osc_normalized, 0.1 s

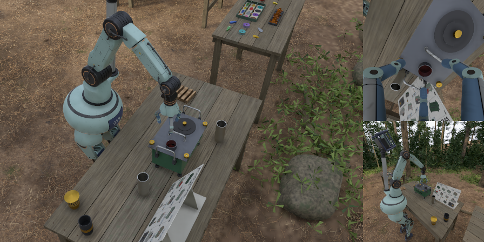R 428 -55 293, -1 1 -100, 99 10 -1, 84, tips 0 -50 147, 44 25 147, -43 25 147. Base. Camera 953 -1168 1575, -27 65 -71, 90 42 5

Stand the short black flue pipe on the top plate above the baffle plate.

[-0.042, -0.160, -0.018, 0.008, -0.002, -0.070, -0.19, 0.000, 0.000, 0.000, 0.000, 0.000, 0.000, 0.000, 0.000, 0.000, 0.000, 0.000, 0.000]
